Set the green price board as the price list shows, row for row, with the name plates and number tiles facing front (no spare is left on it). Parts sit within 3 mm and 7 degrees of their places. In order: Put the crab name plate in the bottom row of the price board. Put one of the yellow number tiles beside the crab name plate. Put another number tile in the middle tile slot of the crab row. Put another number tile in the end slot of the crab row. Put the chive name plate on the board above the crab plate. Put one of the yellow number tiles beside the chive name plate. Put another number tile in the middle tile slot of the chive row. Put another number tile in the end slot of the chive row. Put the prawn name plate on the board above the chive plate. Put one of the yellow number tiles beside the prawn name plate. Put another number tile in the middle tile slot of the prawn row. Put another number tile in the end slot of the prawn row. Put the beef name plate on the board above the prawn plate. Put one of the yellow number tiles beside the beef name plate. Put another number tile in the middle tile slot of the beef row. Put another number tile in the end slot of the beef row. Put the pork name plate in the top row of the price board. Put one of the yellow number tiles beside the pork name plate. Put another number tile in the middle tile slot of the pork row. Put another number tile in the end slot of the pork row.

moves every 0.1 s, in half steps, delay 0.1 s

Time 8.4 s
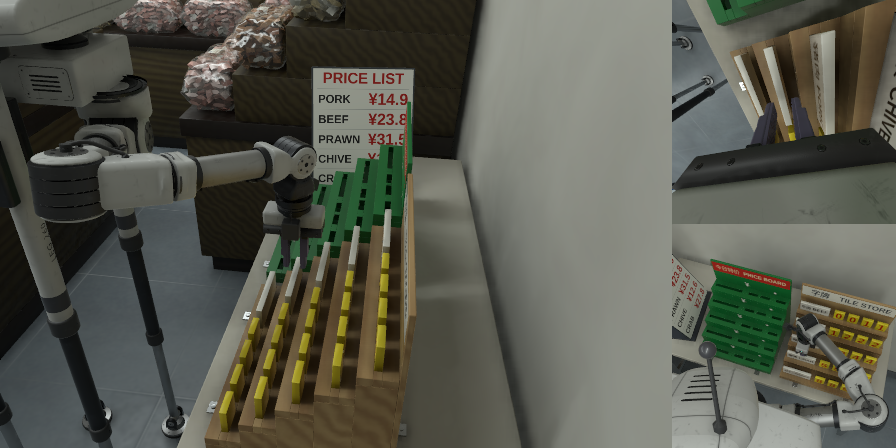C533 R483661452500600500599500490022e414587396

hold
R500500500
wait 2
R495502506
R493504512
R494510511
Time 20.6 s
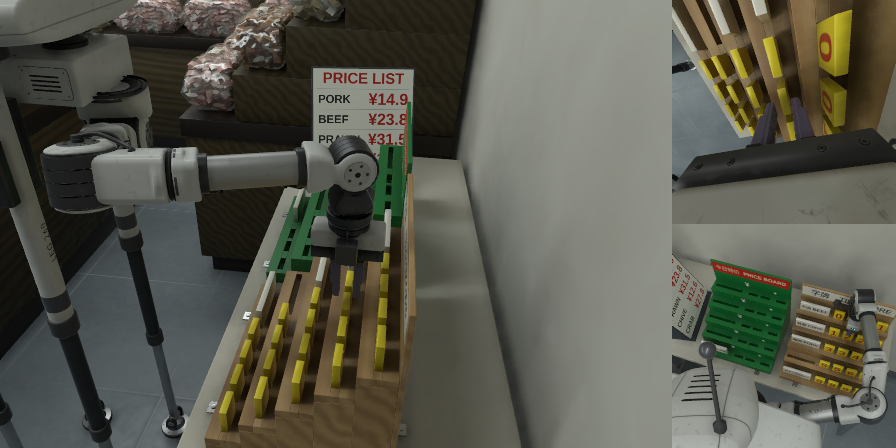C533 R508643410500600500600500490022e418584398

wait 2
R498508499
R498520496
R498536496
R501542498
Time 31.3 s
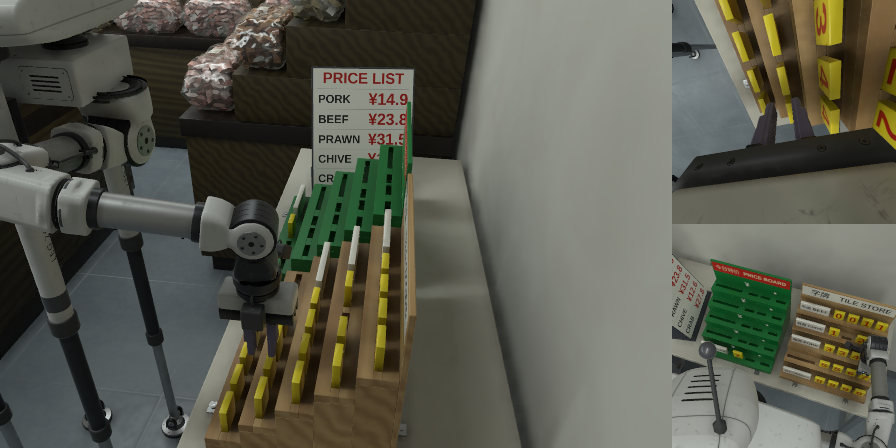C533 R475660388500600501600500490022e386588395

R501534457
R501532483
R500524497
R500512500
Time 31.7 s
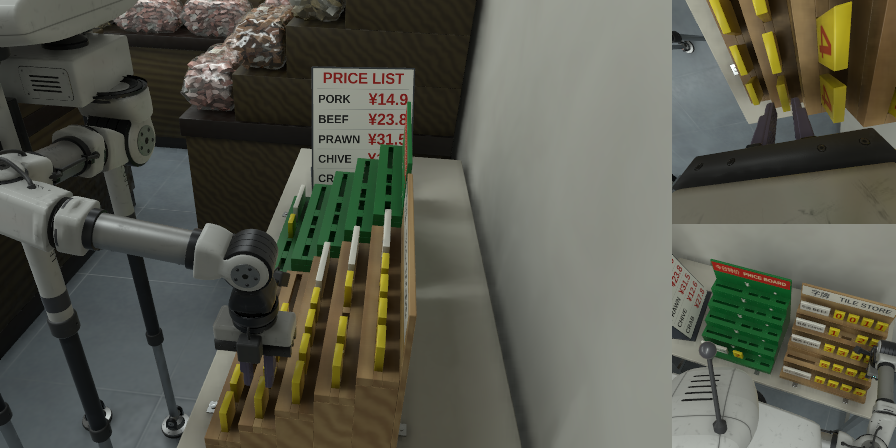C533 R475665382500600500600500490022e387591394

hold
hold
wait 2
R502510504
R502520507
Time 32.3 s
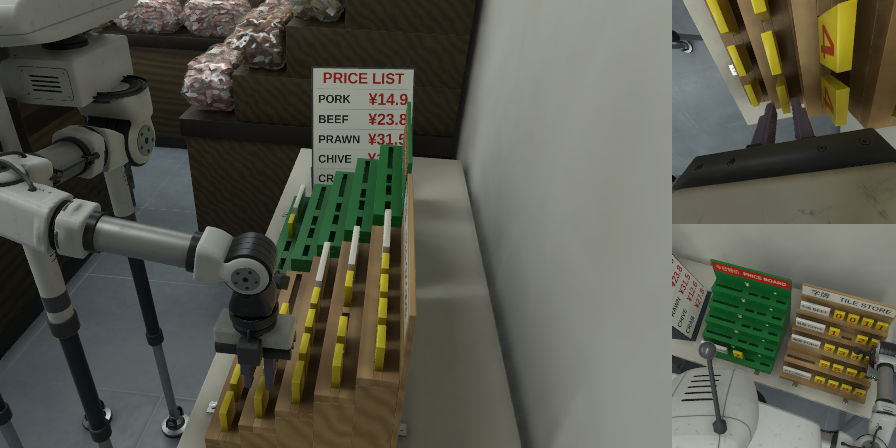C533 R475667383500600500600500490022e387591394

R501532506
R500538500
R500532500
R500520500
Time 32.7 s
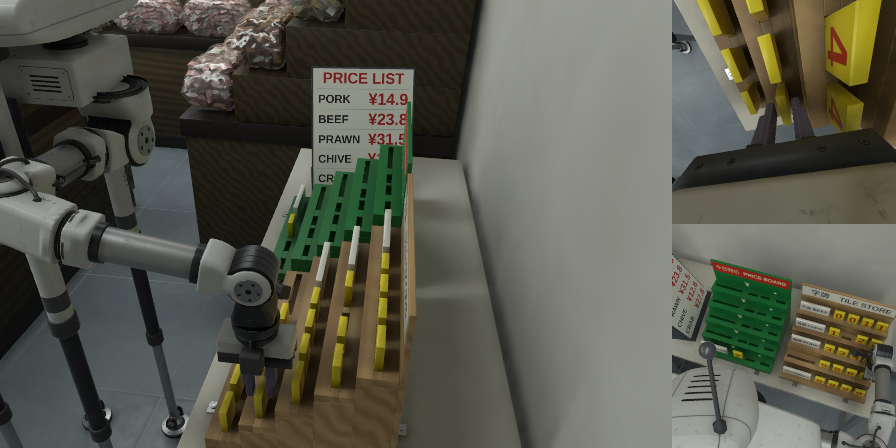C533 R476674383500600500600500490022e388595394

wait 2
R501500498
R500500500500500500478
hold
R500500500
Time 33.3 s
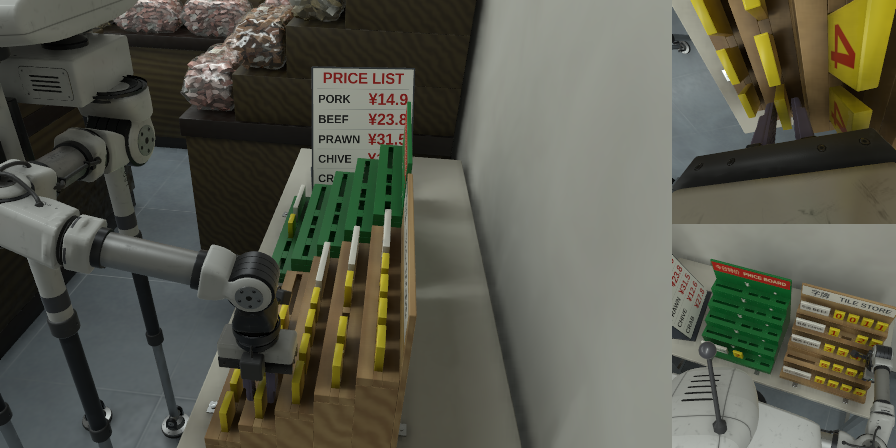C533 R476675383500600500600500490022e388595394

hold
hold
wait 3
R500488500
R500472500
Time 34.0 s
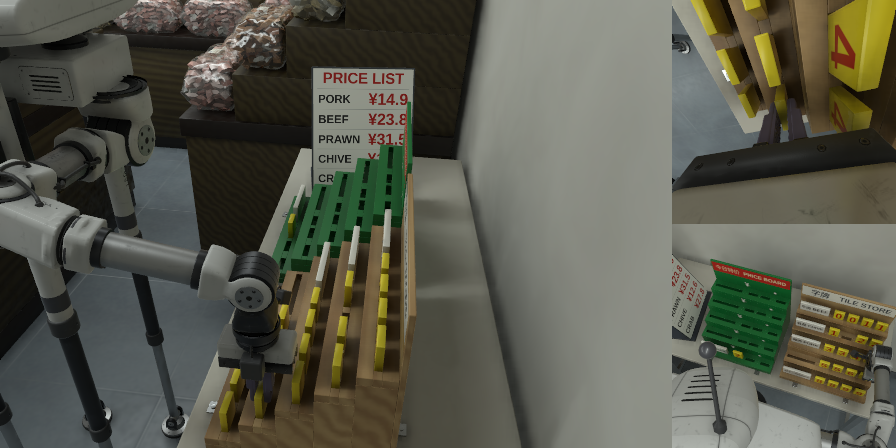C533 R476675383500600500600500490011e388595394

R500450500
R499436502
R500424503
R500426503
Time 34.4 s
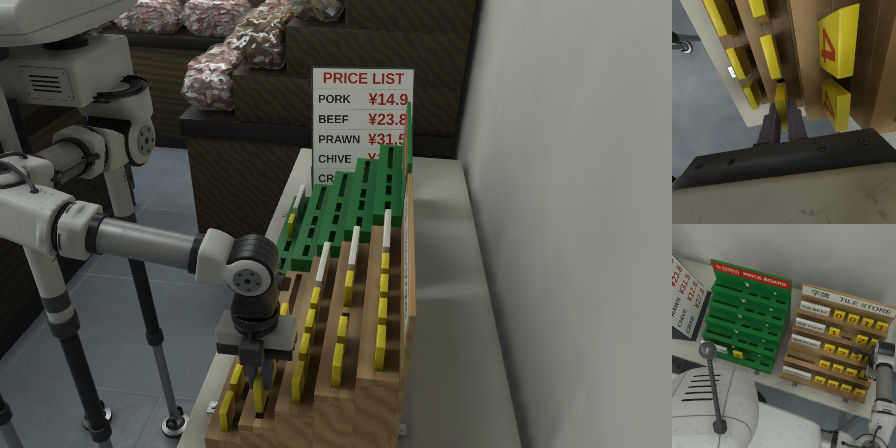C533 R476666383500600500600500490011e387591394

R502442501
R500462500
R500482500
hold
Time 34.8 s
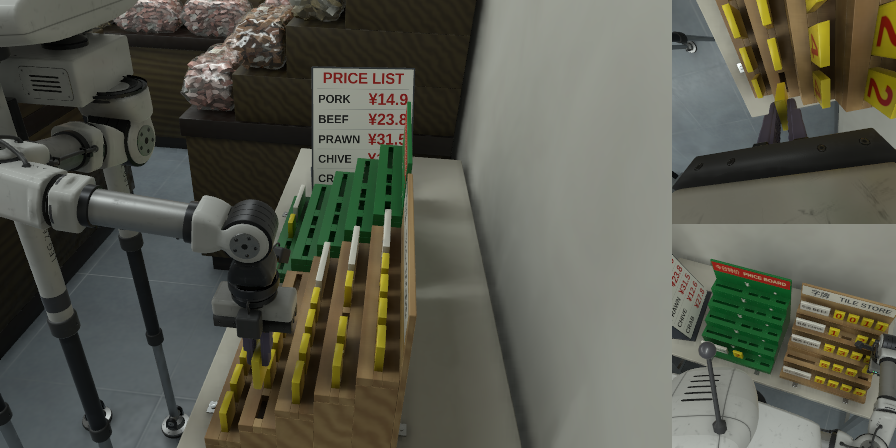C533 R476653383500600500600500490011e386584396

hold
R500500500
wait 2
R500500523
R500500548
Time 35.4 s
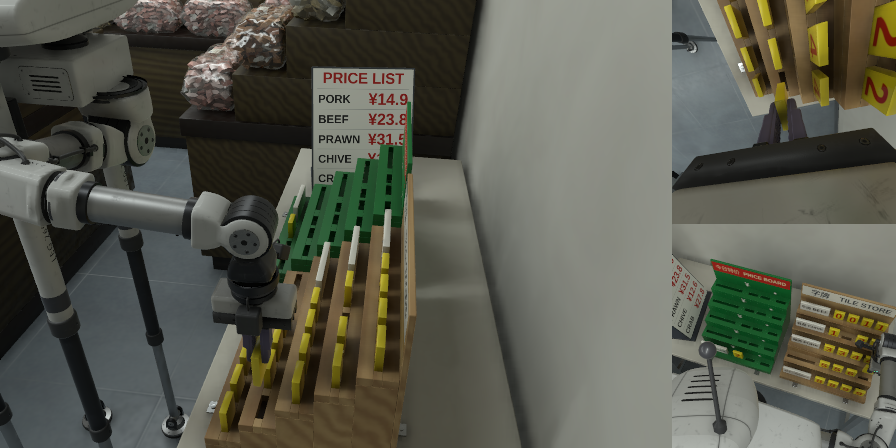C533 R476653384500600500600500490011e386584396

R499500578
R498504598
R500508610
R500510612
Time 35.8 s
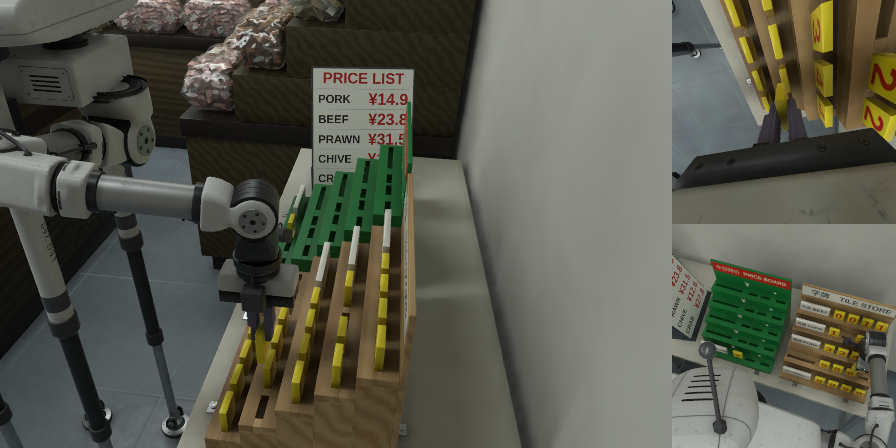C533 R475653398500600499600500490011e385582397

R499510614
R497512616
R499512614
R497512613
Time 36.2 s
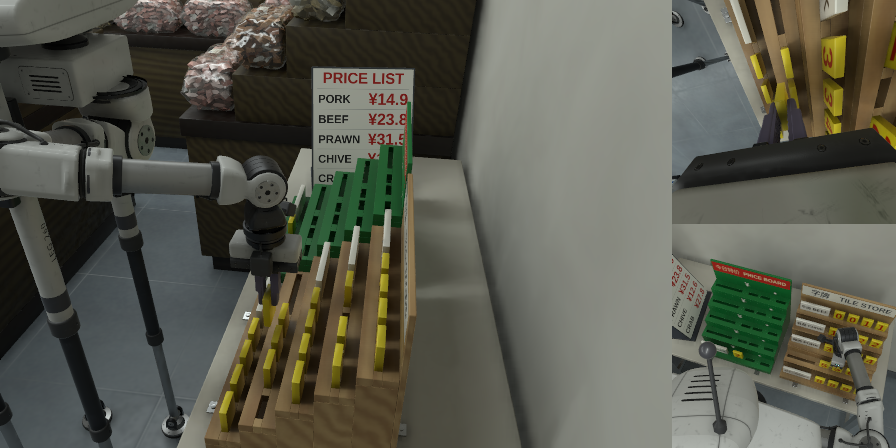C533 R475655421500600499600500490011e389580397

R499510614
R499510614
R499510614e572500503
R499512614e579532497
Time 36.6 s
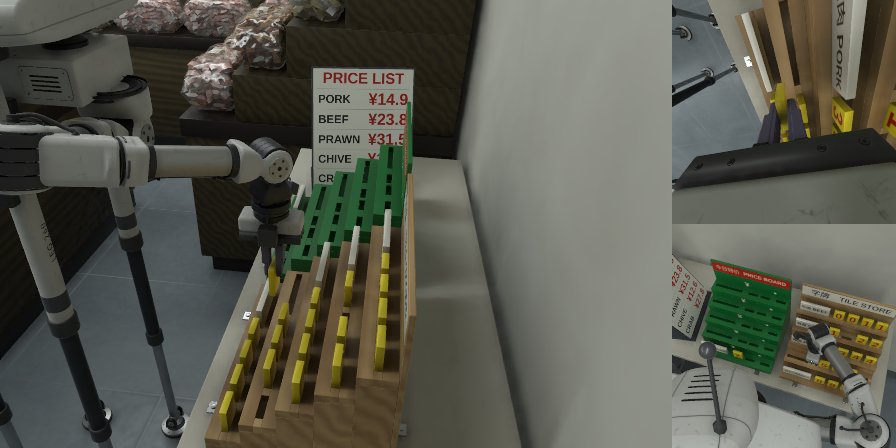C533 R474657447500600499600500490011e403578398

R500512615e590532503
R500510615e597516513
R497510616e606496531
R497510616
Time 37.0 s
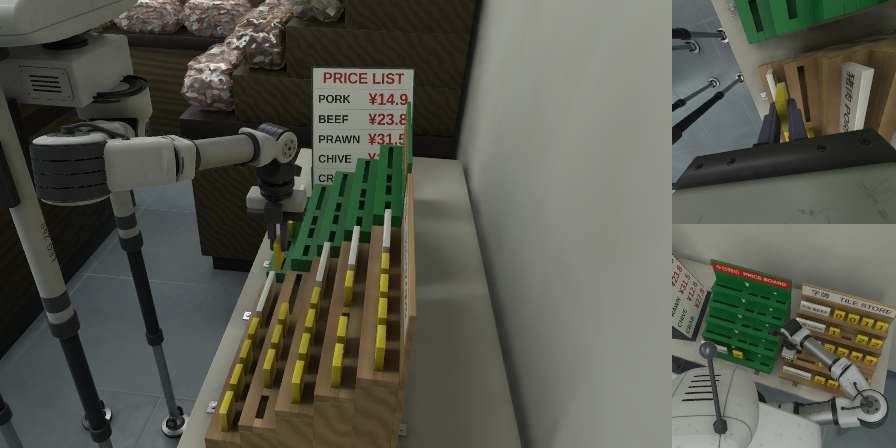C533 R474659470500600499600500490011e423581401

R499510614503500500500
R499510614
R499514614
R498522611
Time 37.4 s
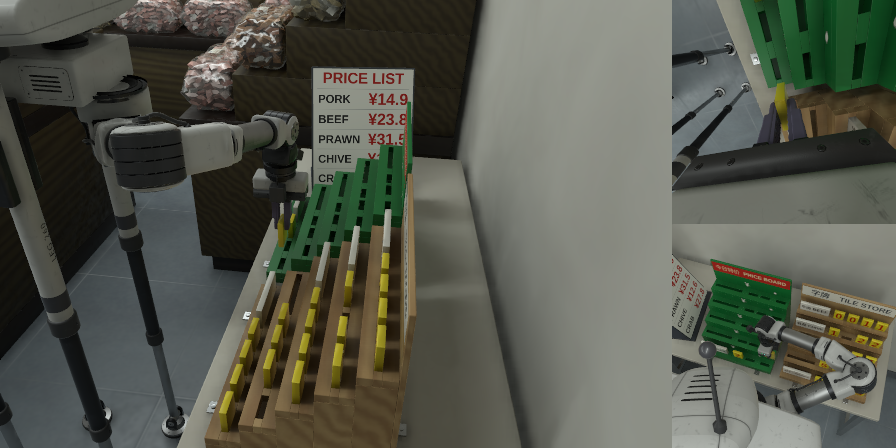C533 R473661490500600500600500490011e441581409

R500538600
R500554580
R499562546
R499562517
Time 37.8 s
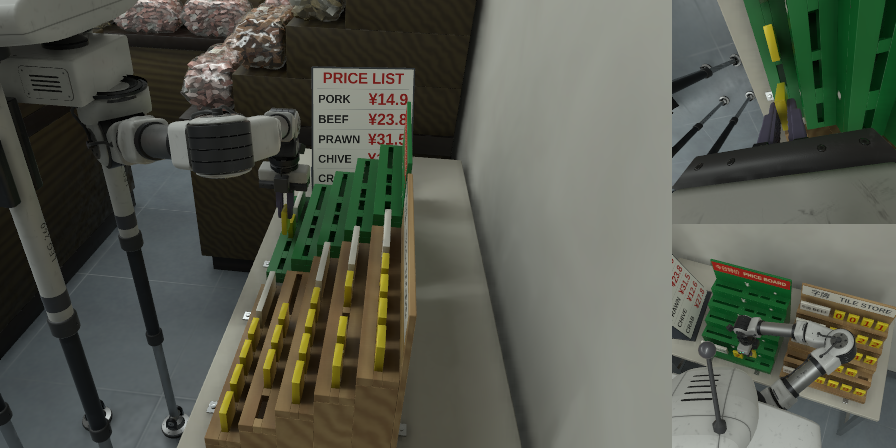C533 R473670512499600500600501490011e464586426

R502548501
R501532498
R501516498
R498508499
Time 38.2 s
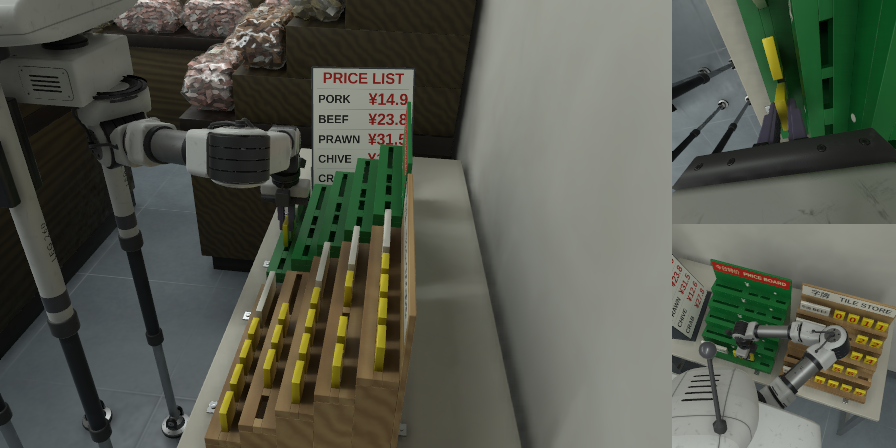C533 R473679513500600500600500490011e465590427

hold
R500500500
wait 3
R502502501
R502506501
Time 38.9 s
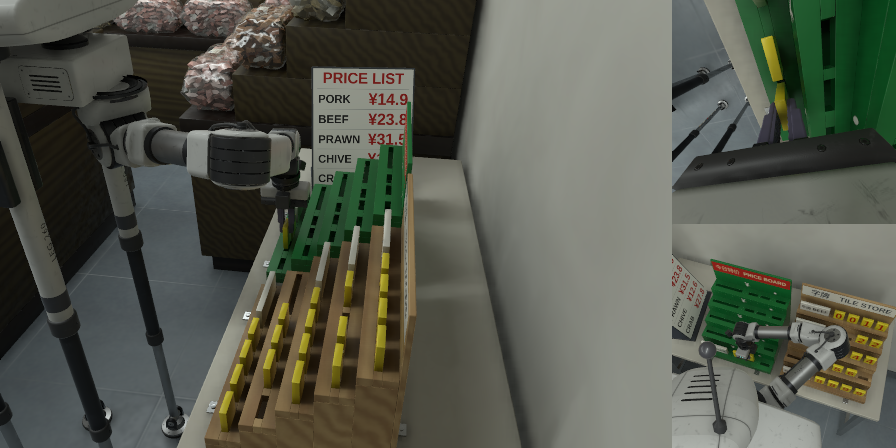C533 R473680513500600500600500490011e465590427

R502514501
R502520501
R500524500
R500522500
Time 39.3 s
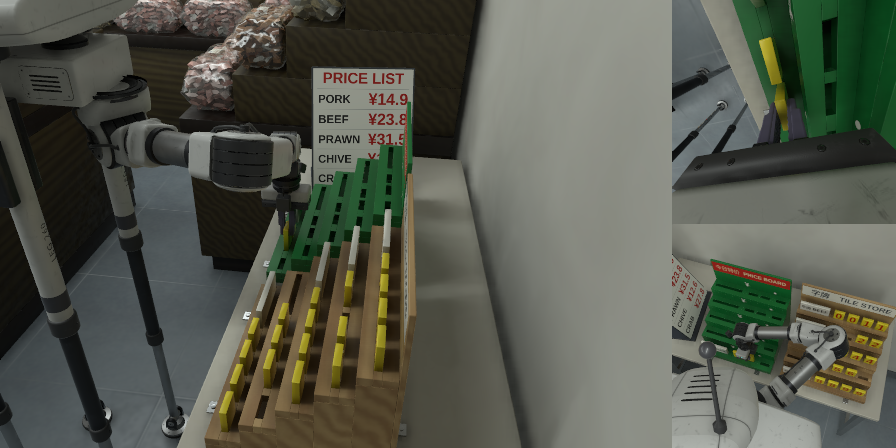C533 R473682513500600500600500490011e466592428

R500514500
hold
hold
R500502500500500500511
hold
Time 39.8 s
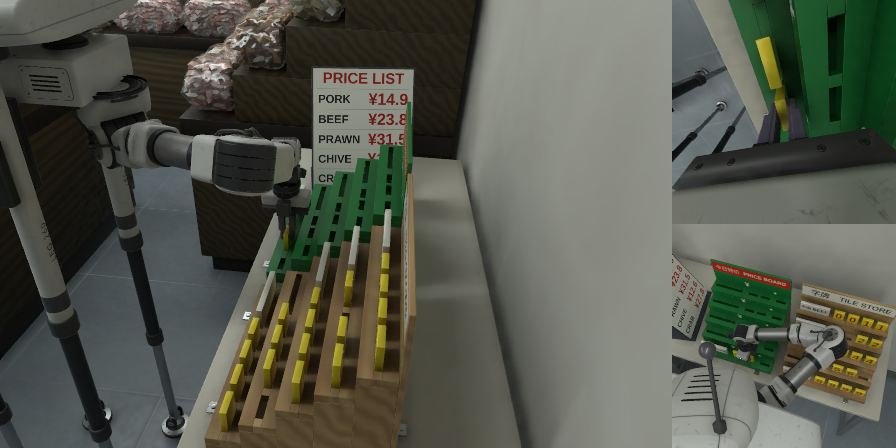C533 R473685513500600500600500490011e467593428

hold
hold
R500500500
hold
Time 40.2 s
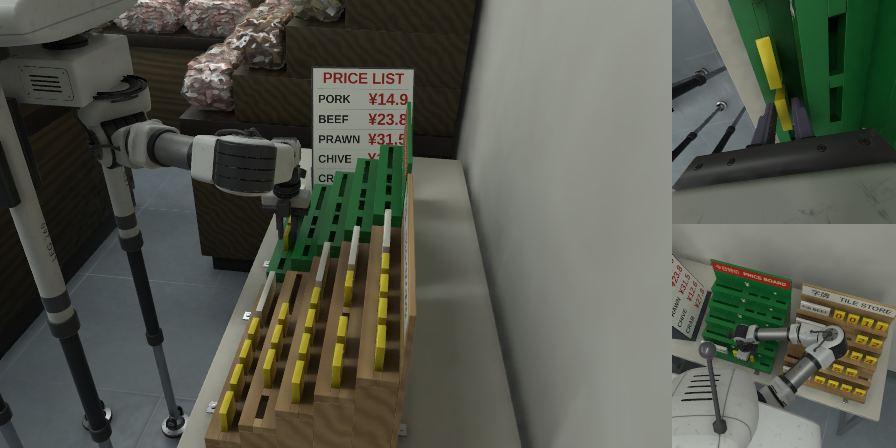C533 R473686513500600500600500490022e467594428

R500494500
R500474500
R499448494
R497430472
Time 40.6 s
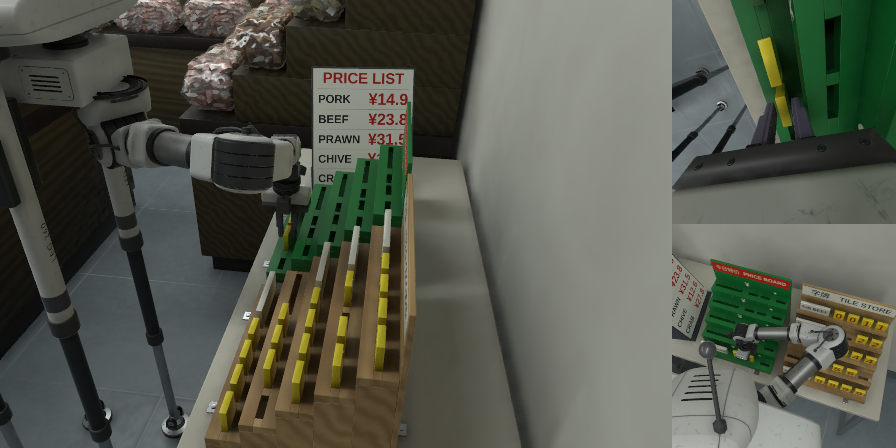C533 R473682513500600500600500490022e467592428

R492428443
R490448413e410468421
R488474390
R488492380
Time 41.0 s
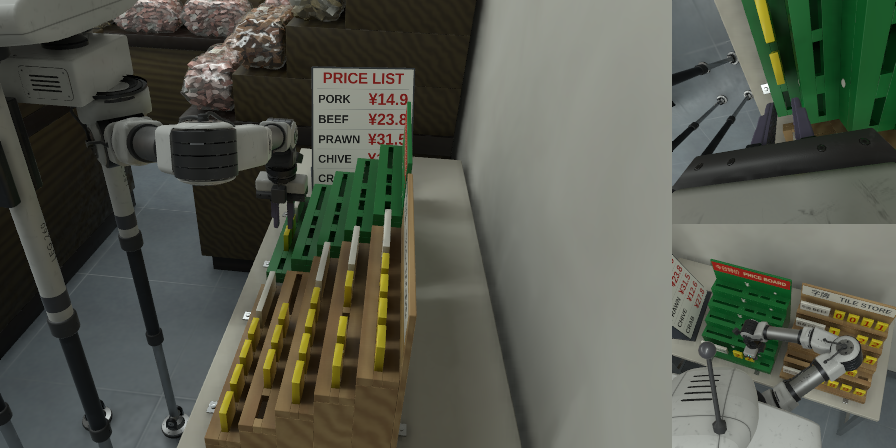C533 R471670497500600500600500490022e448583413

R488498380
R488500380
R486500379497500500500
R486500379
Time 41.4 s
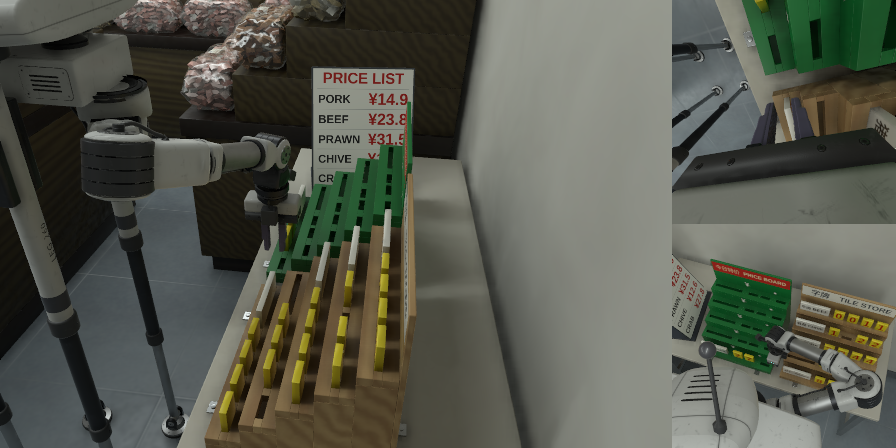C533 R469669476500600501600500490022e429582402

R488500380
R488500380
R488502380
R487504385
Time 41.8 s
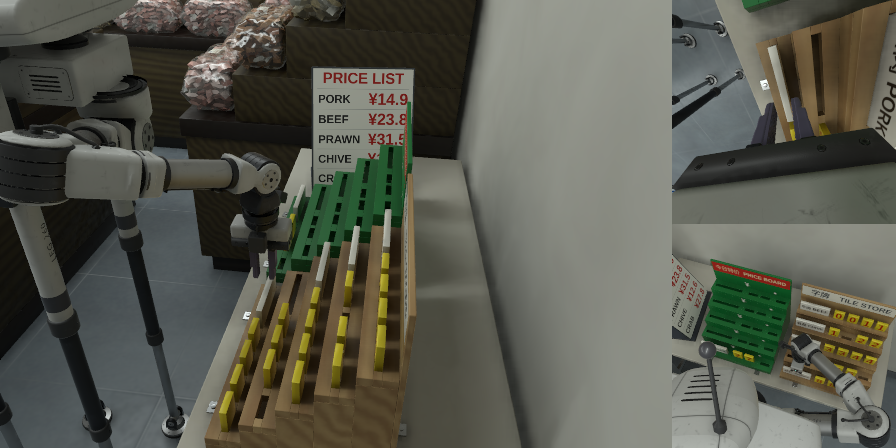C533 R467669451500600500600500490022e404581397

R489510392
R490522416
R494534444
R497536472
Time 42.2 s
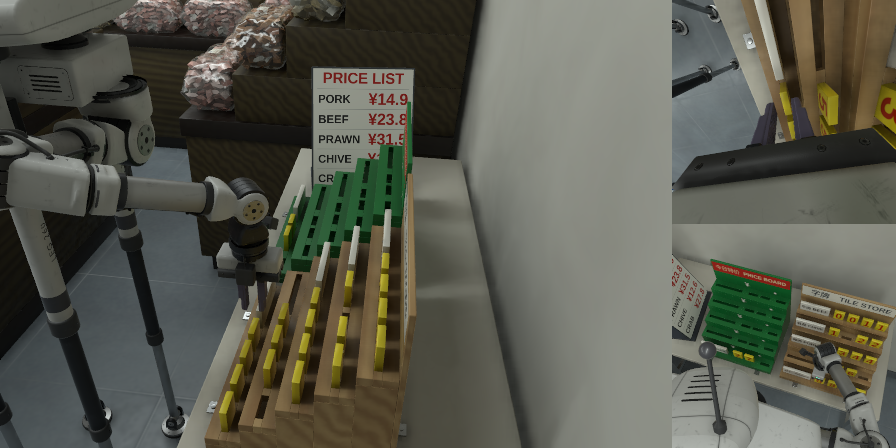C533 R465674431500600500600500490022e387584396

R500530490
R501518498
R502508501
hold
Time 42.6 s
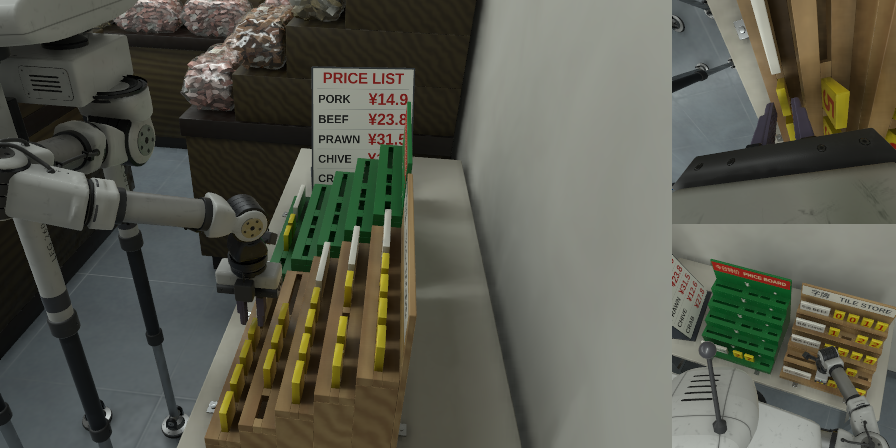C533 R465678429500600500600500490022e387586395

hold
hold
R500508500
R500518500
R500530500
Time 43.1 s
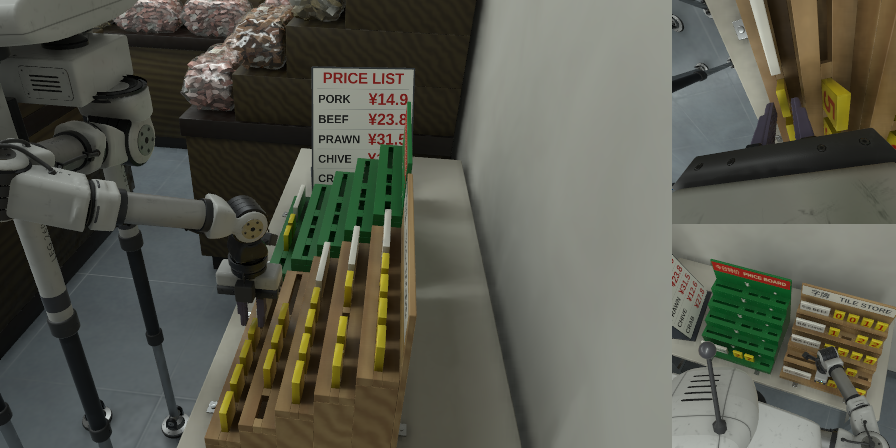C533 R465679430500600500600500490022e388587395

R500534500
R500530500
R500520500
hold
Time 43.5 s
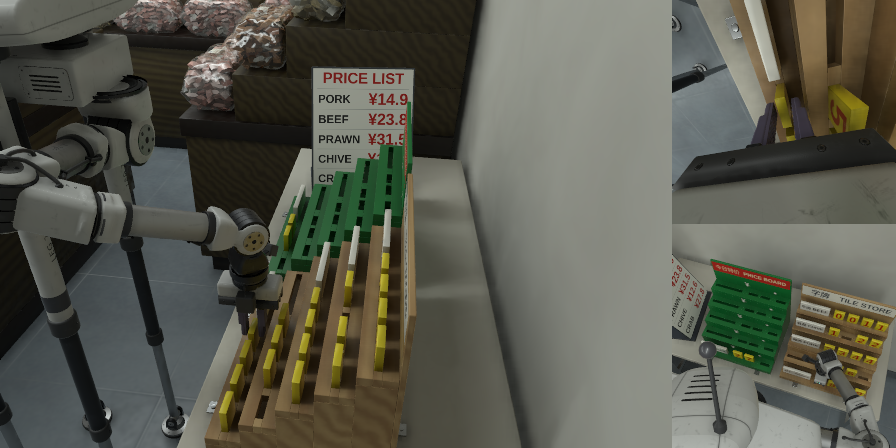C533 R465685430500600500600500490022e389590394

hold
R500500500
R500500500500500500478
hold
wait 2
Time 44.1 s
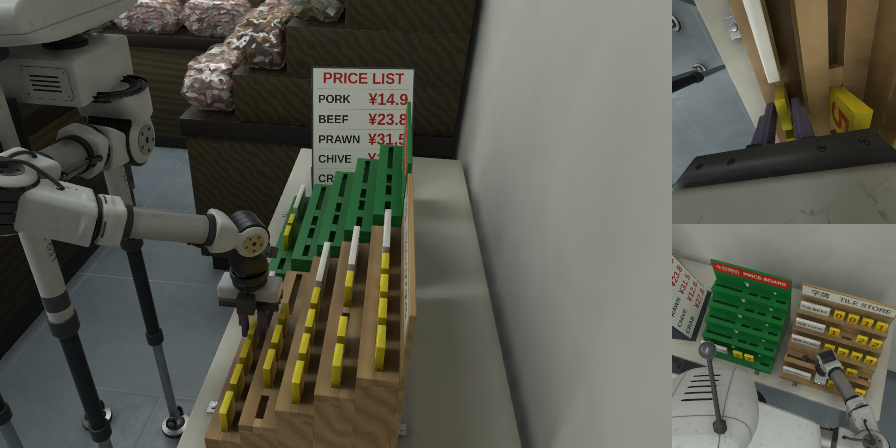C533 R465686430500600500600500490018e389590394

hold
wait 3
R500488500
R500472500
R499450502
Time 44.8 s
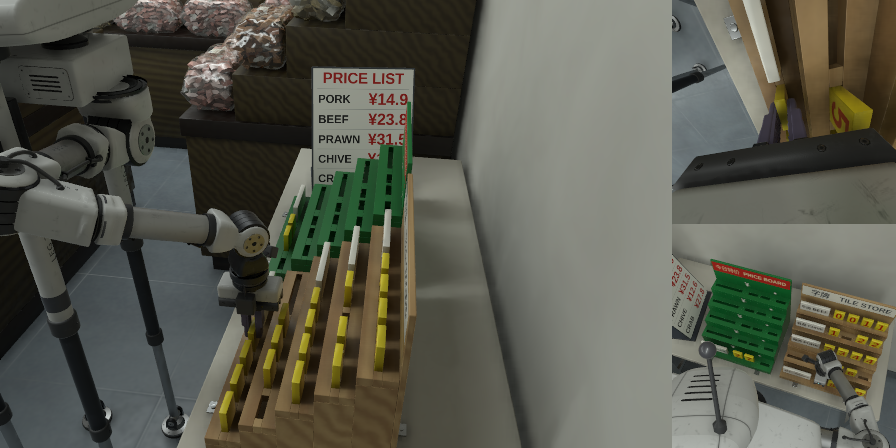C533 R465684430500600500600500490011e389589394

R499434502
R502426501
R502426501
R499442502
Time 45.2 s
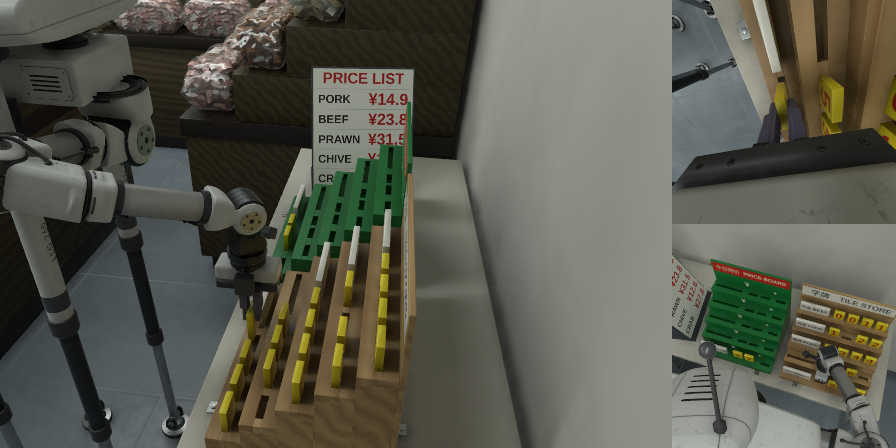C533 R465671430500600500600500490011e386581397

R499462502
R500482500
hold
hold
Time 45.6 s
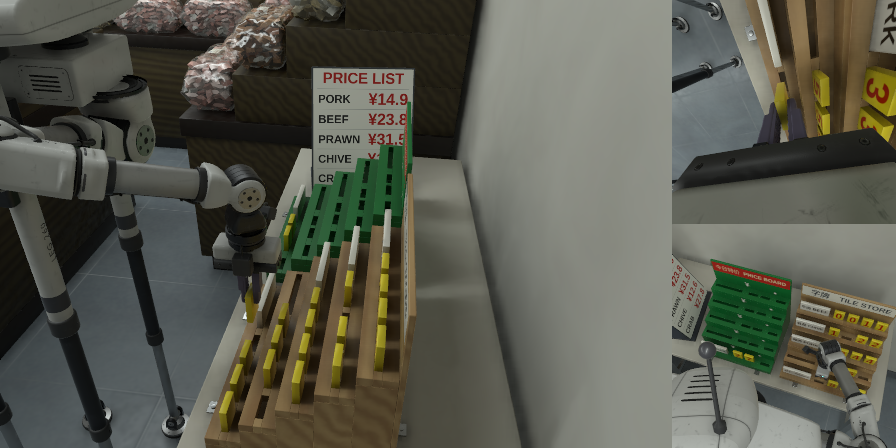C533 R465664430500600500600500490011e384578398

hold
R503498525
R506494553e526522490
R510494584e550536486
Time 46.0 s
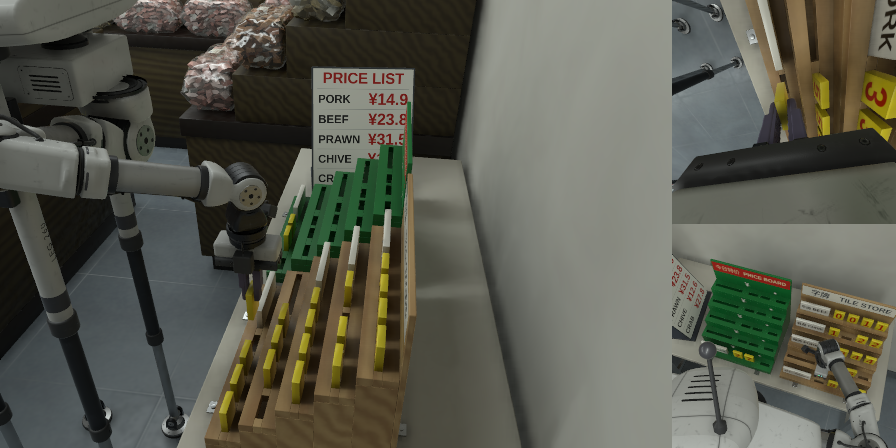C533 R465663435500600500600500490011e387579397

R512496604e570524489
R513498615
R512500620
R511500621
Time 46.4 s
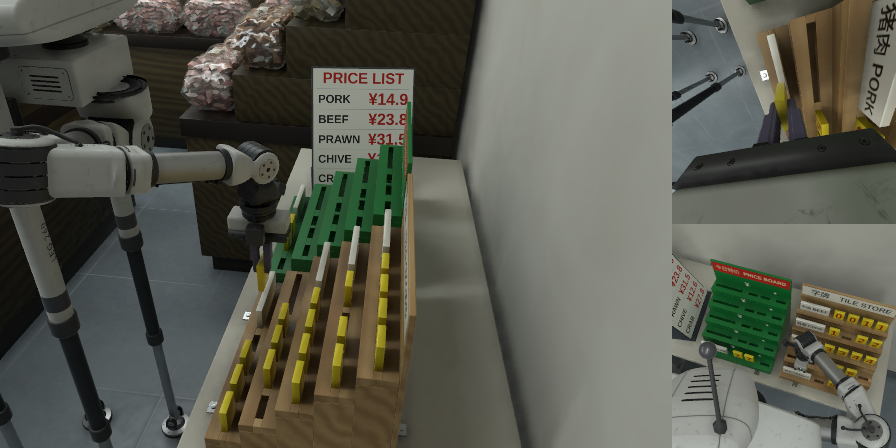C533 R468663457500600499600500490011e404581397

R511502621
R514504621
R512508620503500500500
R511524611
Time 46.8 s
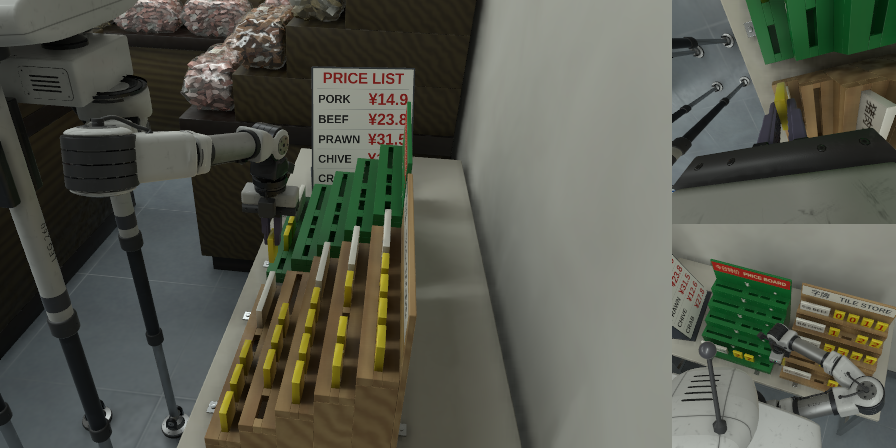C533 R470663478500600499600500490011e424580401

R509544594
R507560559
R504564524
R500552503
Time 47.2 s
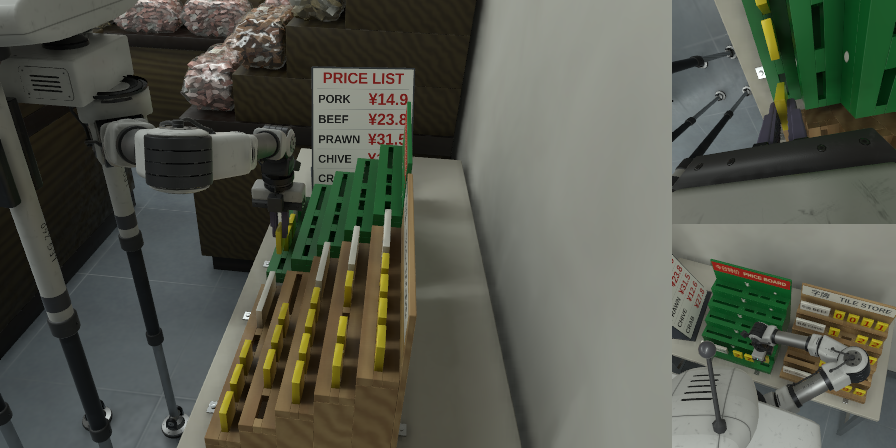C533 R471673494500600500600500490011e446584411

R500536497
R501520498
hold
hold
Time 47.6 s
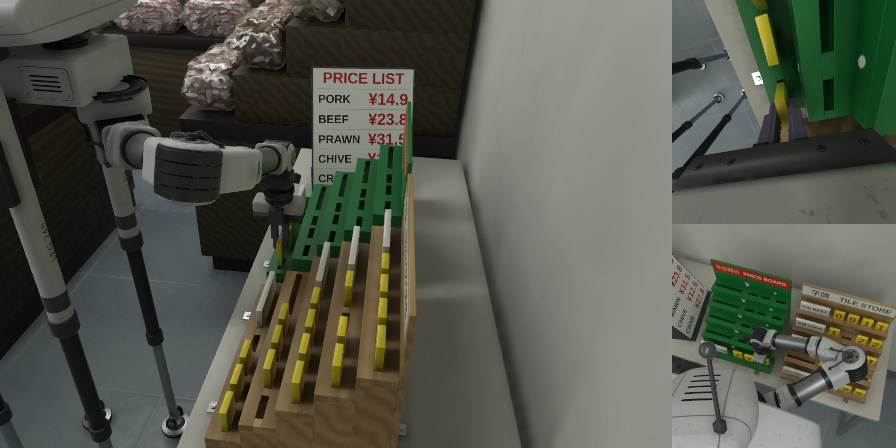C533 R471679494500600500600500490011e449589412

hold
hold
R500504500
R500510500
R500516500
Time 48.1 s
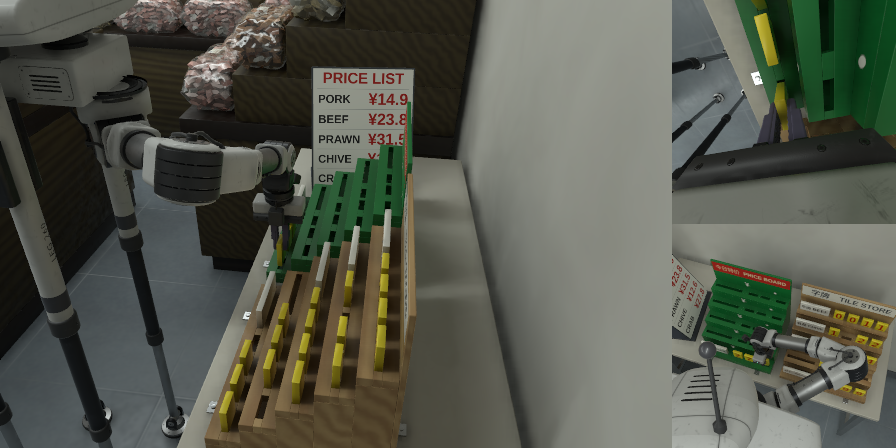C533 R471680494500600500600500490011e449589412

R501520498
R500524497
R500522500
R500514500
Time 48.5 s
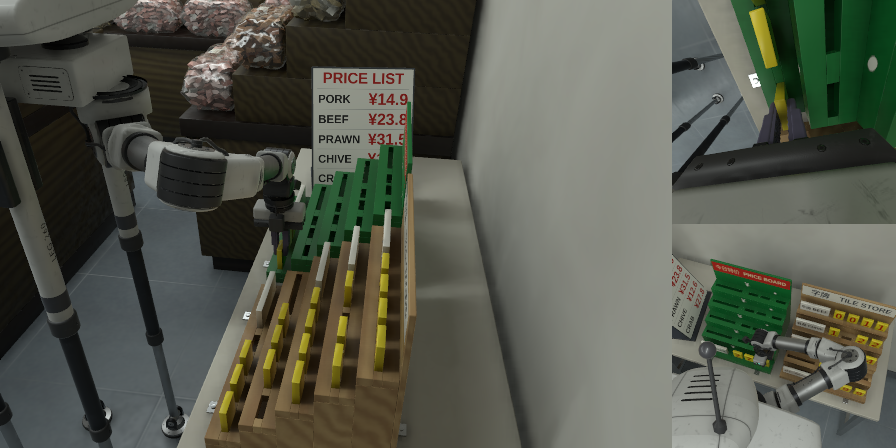C533 R471684494500600501600500490011e450591412

R500506500
hold
hold
R500500500500500500511
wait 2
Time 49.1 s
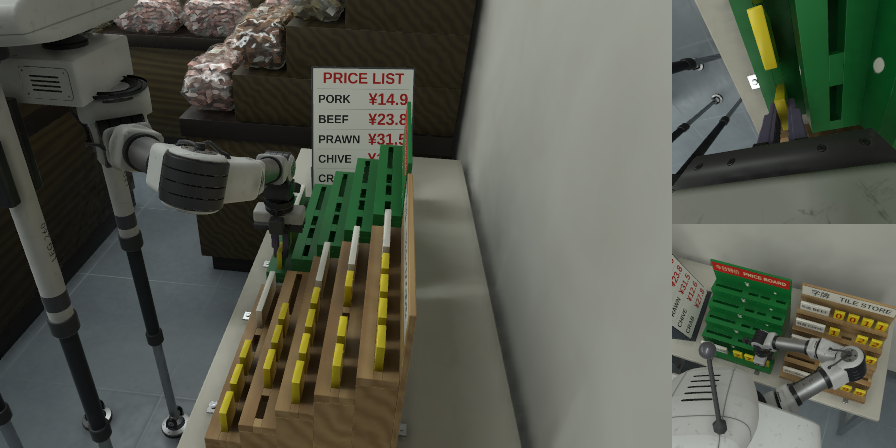C533 R471685494500600500600500490011e451592412

hold
hold
hold
R500486500
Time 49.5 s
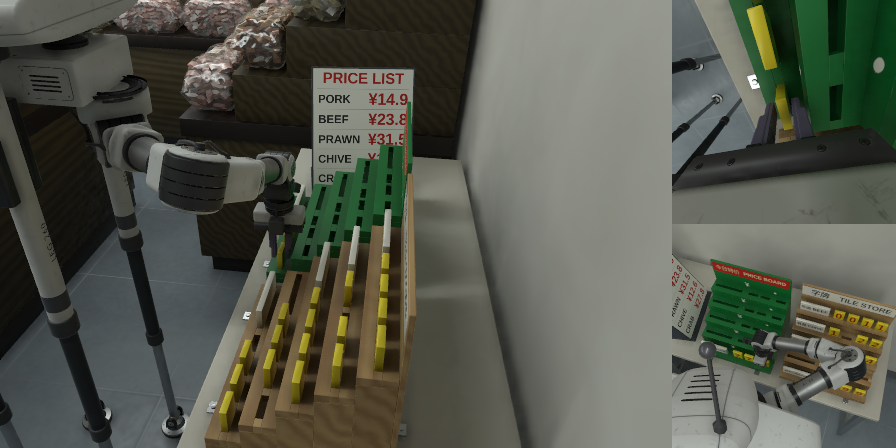C533 R471685494500600500600500490022e451592412

R500462500
R505434494
R518414481
R533408465
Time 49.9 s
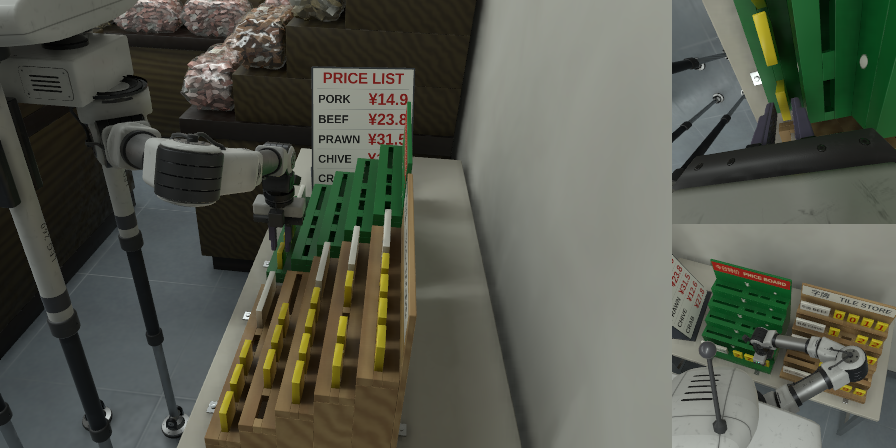C533 R472676493500600500600500490022e446585411

R551416449e446466478
R561426436e451478479
R568434431e458484482
R570438428e466488485
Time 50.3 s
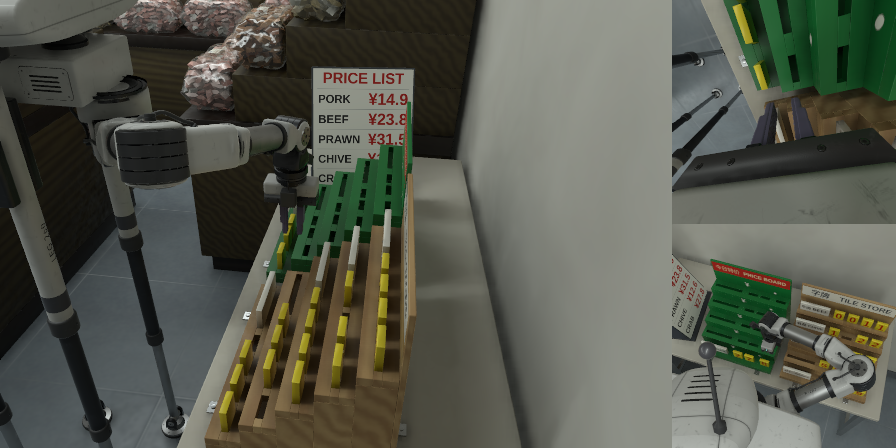C533 R483659483500600500600500490022e436579407

R570440428
R570440428
R570440428
R570442428
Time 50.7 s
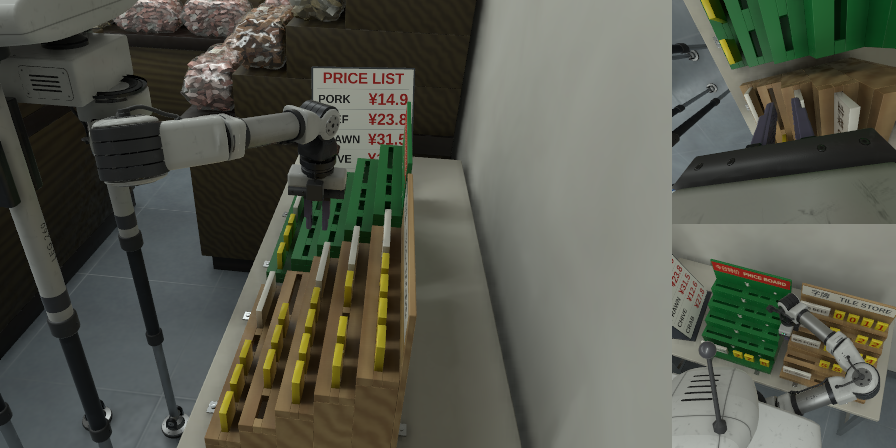C533 R495649470500600500600500490022e432578405

R569446430
R559466439
R545492454
R527516473
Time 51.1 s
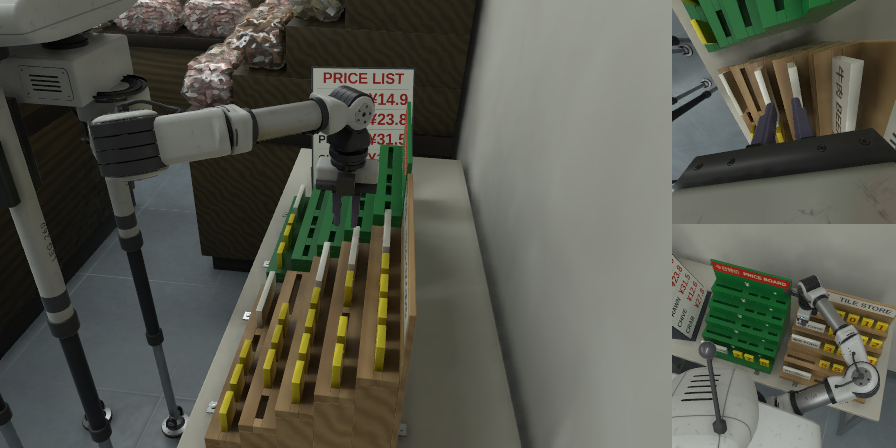C533 R509638456500600500600500490022e433576406

R514524488
R504522498
R500514500
hold
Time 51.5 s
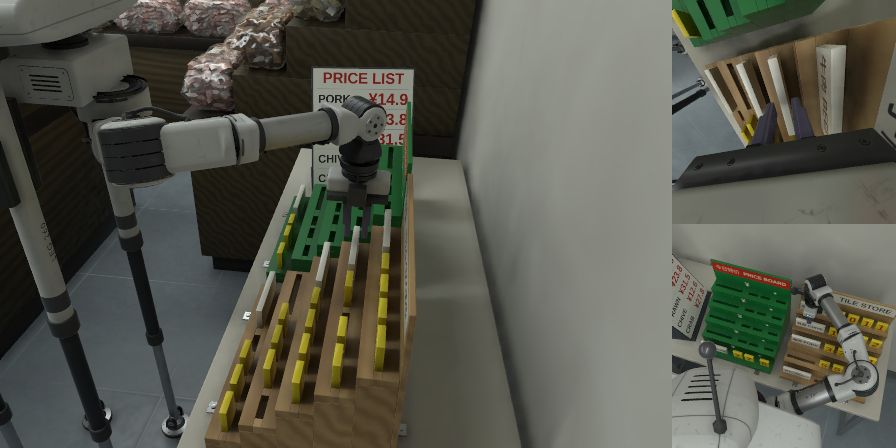C533 R513642452500600500600500490022e435579406

hold
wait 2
R497502495
R496504489
R497510490
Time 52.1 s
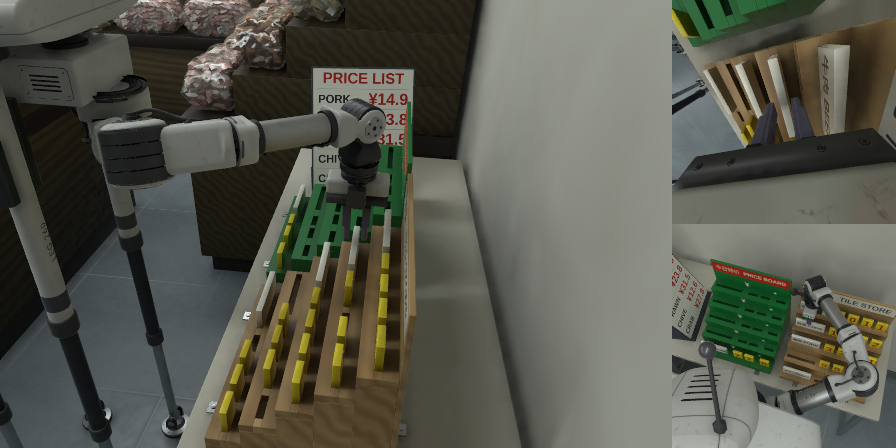C533 R512643452500600500600500490022e434579406

R499516494
R500530500
R500538500
R500534500
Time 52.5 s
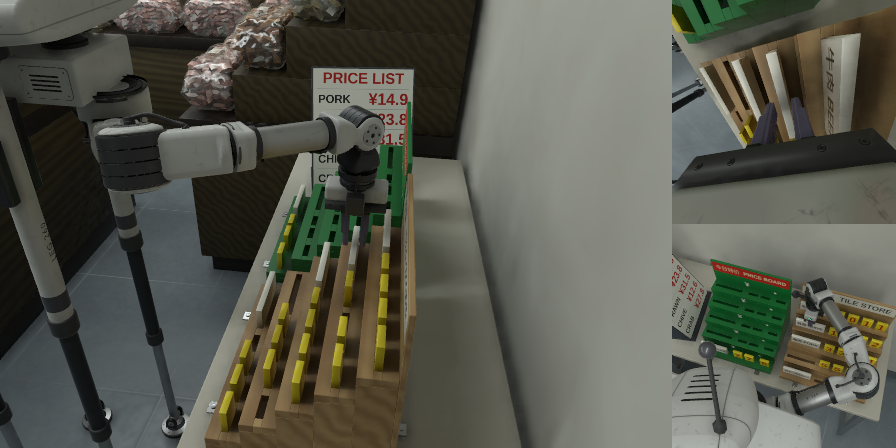C533 R512646451500600500600500490022e434581405

R500522500
hold
hold
hold
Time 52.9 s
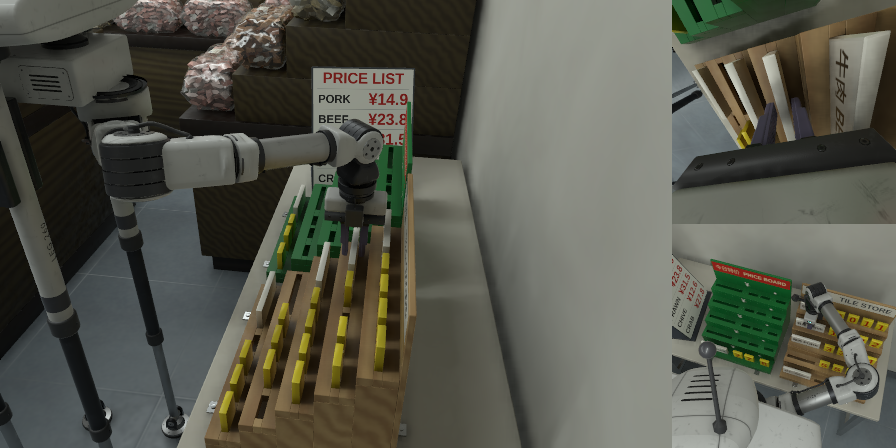C533 R512651451500600500600500490022e434583404

R500500500500500500478
hold
hold
hold
hold
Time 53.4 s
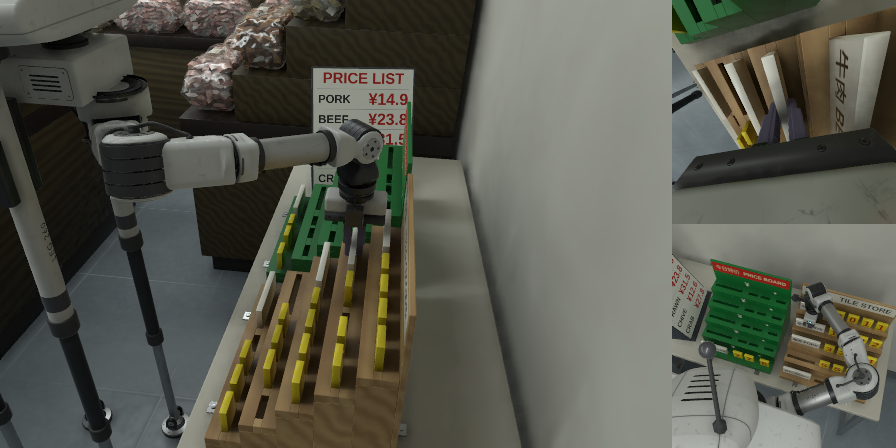C533 R512651451500600500600500490011e434583404

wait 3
R500486500
R500472500
R500450500
R500434500
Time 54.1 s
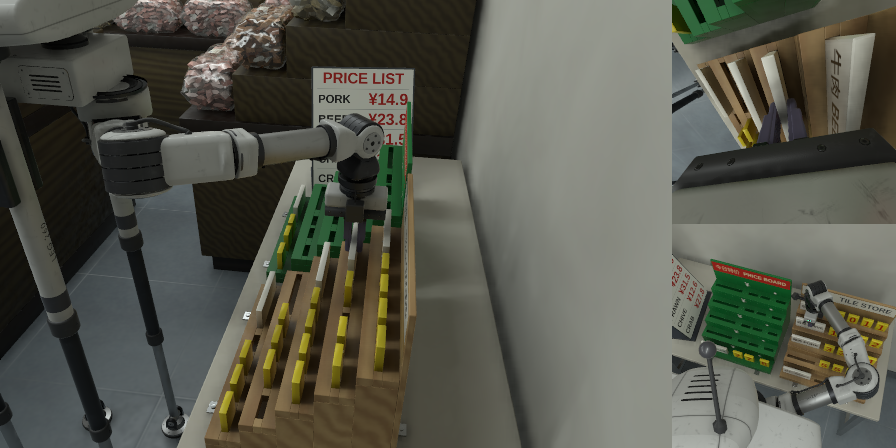C533 R512648451500600500600500490011e434582405

R500424500
R499426502e495478506
R499442502e500500500
R500462500e504510498
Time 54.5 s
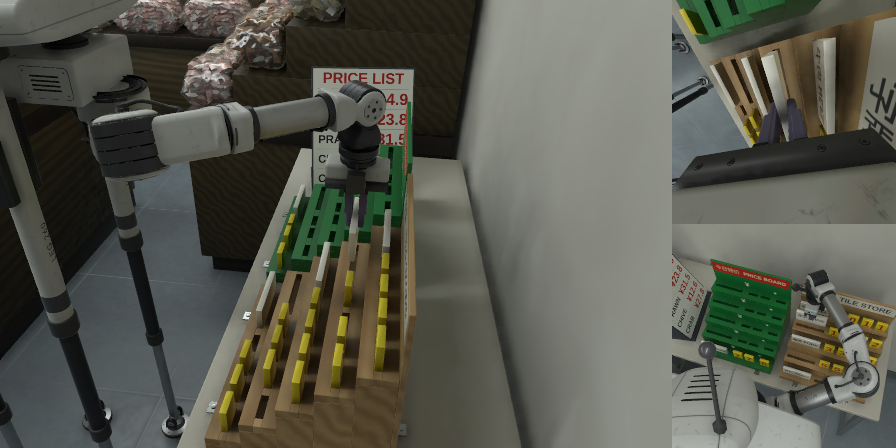C533 R512632451500600500600500490011e433577406

R500482500
R500494500500498500500
hold
hold
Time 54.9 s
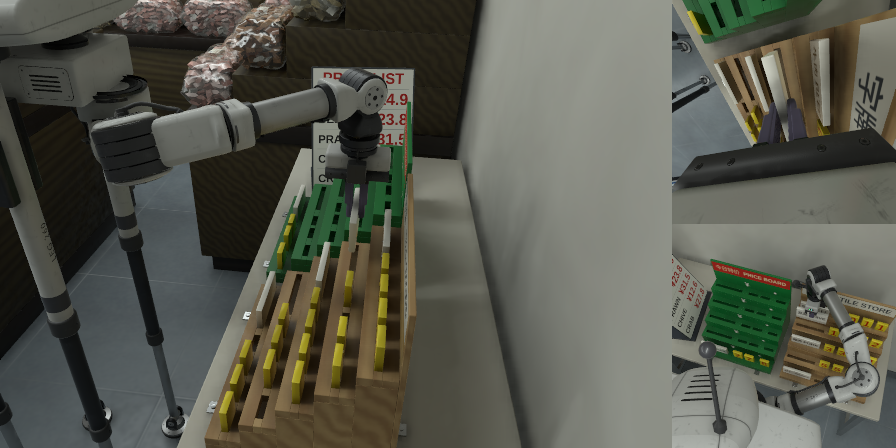C533 R512630451500600500600500491011e433578406

R496502525
R490506551
R486510581
R483516599
